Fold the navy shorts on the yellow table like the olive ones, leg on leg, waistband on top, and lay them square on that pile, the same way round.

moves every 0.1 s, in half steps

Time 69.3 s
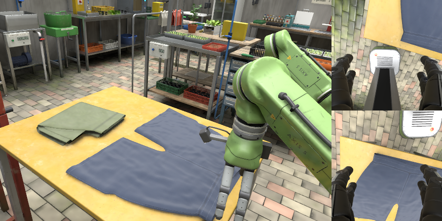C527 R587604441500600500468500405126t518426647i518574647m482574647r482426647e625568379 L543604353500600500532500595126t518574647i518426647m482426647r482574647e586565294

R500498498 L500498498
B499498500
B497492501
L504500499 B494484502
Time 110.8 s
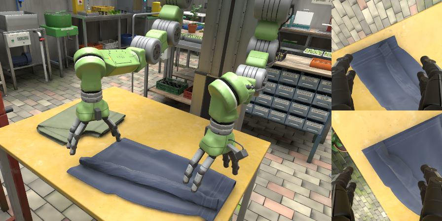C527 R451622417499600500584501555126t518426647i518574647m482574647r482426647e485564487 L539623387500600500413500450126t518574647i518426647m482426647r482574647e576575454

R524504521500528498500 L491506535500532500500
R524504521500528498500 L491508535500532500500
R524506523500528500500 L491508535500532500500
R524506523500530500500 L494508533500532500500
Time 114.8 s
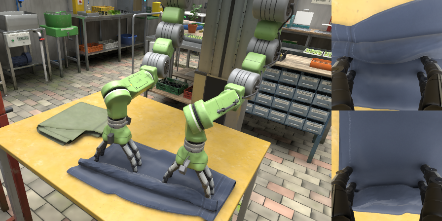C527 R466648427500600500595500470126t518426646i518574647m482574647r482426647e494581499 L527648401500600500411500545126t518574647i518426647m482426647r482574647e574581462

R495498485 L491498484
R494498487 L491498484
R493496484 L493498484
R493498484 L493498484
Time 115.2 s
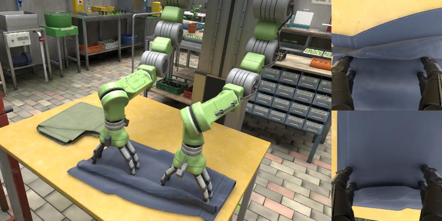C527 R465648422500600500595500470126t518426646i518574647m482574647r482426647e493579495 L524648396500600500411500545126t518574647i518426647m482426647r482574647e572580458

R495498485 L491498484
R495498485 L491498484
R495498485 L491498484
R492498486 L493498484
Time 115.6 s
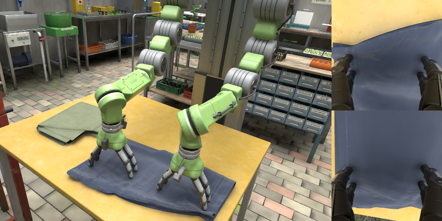C527 R463648418500600500595500470126t518426646i518574647m482574647r482426647e491576491 L522648392500600500411500545126t518574647i518426647m482426647r482574647e569578454

R492498486 L493498484
R494498487 L491498484
R495498485 L491498484
R495498485 L491498484
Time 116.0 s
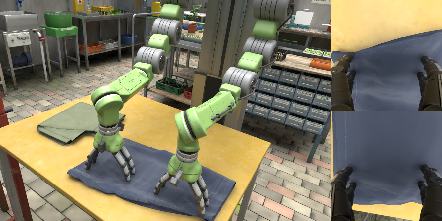C527 R462648415500600500595500470126t518426646i518574647m482574647r482426647e490573486 L520648388500600500411500545126t518574647i518426647m482426647r482574647e567577451

R493498484 L493498484
R492498486 L493498484
R494498487 L491498484
R494498487 L491498484
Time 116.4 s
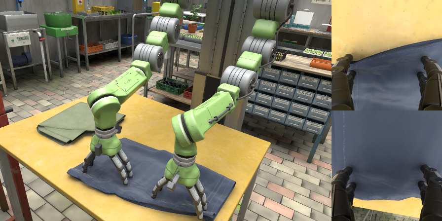C527 R460648411500600500595500470126t518426646i518574647m482574647r482426647e488569482 L518648384500600500411500545126t518574647i518426647m482426647r482574647e564575447

R495496485 L493496484
R494492487 L493494484
R494486487 L491490484
R494484489 L491486484
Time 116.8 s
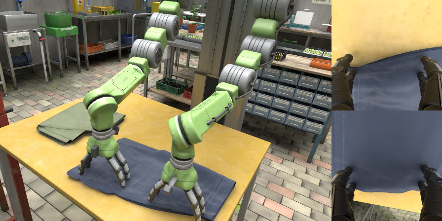C527 R459647408500600500595500470126t518426646i518574647m482574647r482426647e486564477 L517647381500600500411500545126t518574647i518426647m482426647r482574647e562572443

R496482491 L491484484
R497476495 L494478491
R500470500 L496470497
R502466502 L498466502
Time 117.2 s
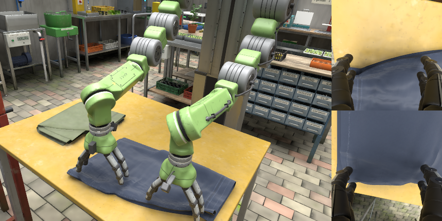C527 R458642405500600500595500470126t518426646i518574647m482574647r482426647e485562476 L515642378500600500411500545126t518574647i518426647m482426647r482574647e560569440

R503466505 L498466502
R501468504 L498468502
R500468502 L498468502
R500468502 L498468500
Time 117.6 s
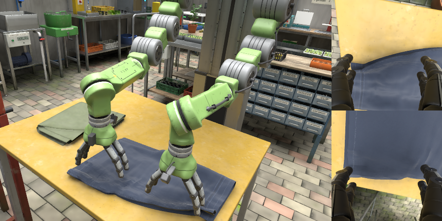C527 R458635405500600500595500470126t518426646i518574647m482574647r482426647e486562477 L514635378500600500411500545126t518574647i518426647m482426647r482574647e560567441

R502470502 L498470500
R502480502 L500480502
hold
R501498504
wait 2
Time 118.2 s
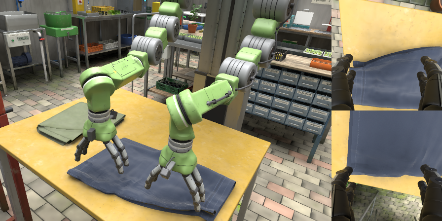C527 R458632405500600500595500470126t518426646i518574647m482574647r482426647e486561477 L514632378500600500411500545126t518574647i518426647m482426647r482574647e560566440

hold
Re499498496 Le497488495
Re499500496 Le497476495
Re499500496 Le497468495
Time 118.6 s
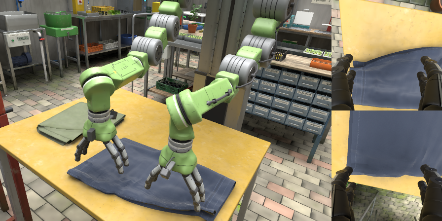C527 R458632405500600500595500470126t518426646i518574647m482574647r482426647e486562477 L514632378500600500411500545126t518574647i518426647m482426647r482574647e560564440

hold
hold
hold
hold
R507496518500502502500t500503500i500497500m500497500r500503500 L495498505t500497500i500503500m500503500r500497500
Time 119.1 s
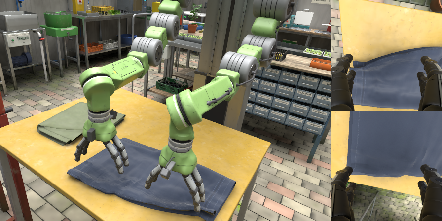C527 R458632405500600500595500470126t518426646i518574647m482574647r482426647e486562477 L514632378500600500411500545126t518574647i518426647m482426647r482574647e559561440

R512492531498504502500t500509500i500491500m500492500r500509500 L488498508500502500500t500491500i500509500m500508500r500492500
R515492538498504500500t500512500i500488500m500489500r500512500 L484496509t500488500i500512500m500511500r500489500
R515492538498504500500t500511500i500489500m500489500r500511500 L484496509500502500500t500489499i500511499m500510499r500490499
R517494538498504502500t500508500i500489500m500490500r500510500 L482498509t500492499i500511499m500510499r500490499
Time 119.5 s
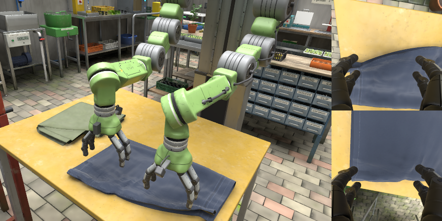C527 R460630411500600499595500467112t518436647i518564647m482565647r482436647e489570486 L511632379500600500411500546112t518564647i518436647m482436647r482564647e558561440

R521496539500504502500t500506500i500489500m500490500r500511500 L482500511500502500500t500494500i500511500m500510500r500490500
R523496541500506500500t500505500i500489500m500490500r500511500 L482498511500504500500t500495500i500512500m500511500r500488500
R525496541500506500500t500505500i500489500m500490500r500510500 L480498510t500495500i500513500m500512500r500488500
R527496542498506502500t500507500i500489500m500489500r500511500 L477498512500504502500t500493500i500512500m500511500r500489500
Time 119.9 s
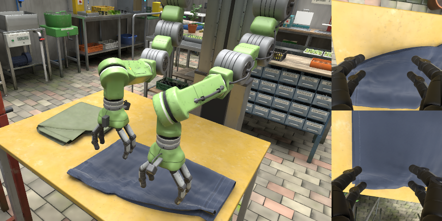C527 R465629421498600497593501463089t518445647i518550647m482551647r482450647e493576495 L506632380501600501412500548088t518555646i518451647m482449647r482550647e555560440

R528498544498506502500t500508500i500489500m500489500r500511500 L477498514t500492500i500512500m500511500r500488500
R530498545500506500500t500508500i500489500m500489500r500511500 L479498514498502500500t500491500i500505500m500512500r500488500
R530498543500506500500t500508500i500495500m500490500r500504500 L479498514498502500500t500491500i500505500m500505500r500495500
R533500539498506502500t500508500i500495500m500495500r500505500 L477500512500502500500t500491500i500505500m500505500r500495500
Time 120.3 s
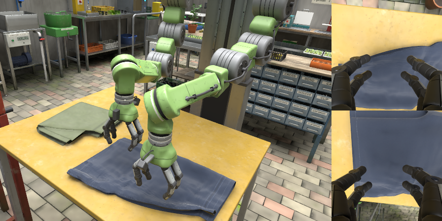C527 R471629430497600496591501459068t518454647i518538647m482539647r482461647e498582505 L501632383500600500413500550068t518545646i518461647m482462647r482538647e552559440

R535500539498506502500t500509500m500496500r500504500 L477502514t500491500m500503500
R539502542498506500500t500499500i500498500r500502500 L477502514500502502500t500495500i500503500
R543504543500506500500t500508499i500486497m500485497r500514497 L477502514500502502500t500495500
R547506540500506502500t500502500i500499500m500499500r500501500 L479504516500502500500t500496500i500507499m500508499r500492499
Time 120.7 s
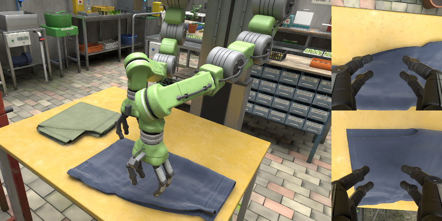C527 R478630438496600494589501455061t518459647i518536647m482536647r482464647e503586515 L496632385500600500414500551056t518537646i518465647m482464647r482536647e549558441

R550508538498506502500t500505500i500501500m500501500 L478506518500504500500t500498500i500501500m500501500r500499500
R551510532498506500500t500502500r500495501 L479506516i500499500
R550510524498506500500 L479506516
R547510511498506500500t500501500 L481506517500502500500r500502500
